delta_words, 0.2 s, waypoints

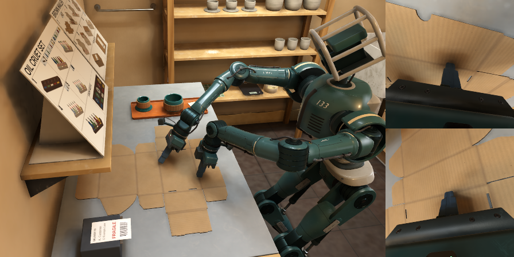R -101 859 1059, -52 80 -30, -18 25 95, 0. L 51 862 982, -25 97 -5, 17 0 -99, 0. Base. Camera 1728, 2 55 83, 100 -3 0

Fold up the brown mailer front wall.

R right 17 down 5 away 3 tipaway 1 ccw 1 tipright 4 L right 18 down 4 away 3 tipaway 0 open 1 B500500500
